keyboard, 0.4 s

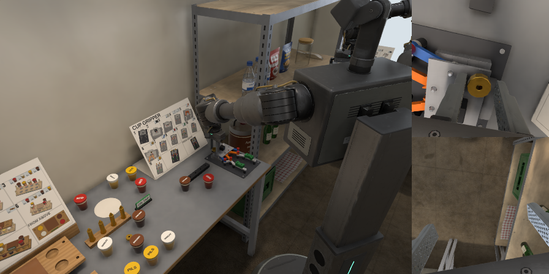R 637 507 1264, 0 100 0, -94 0 34, 110. L 36 918 1267, 0 100 0, -76 0 65, 34. Base. Camera 983, -1 55 83, 100 1 0

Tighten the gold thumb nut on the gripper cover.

L> q45
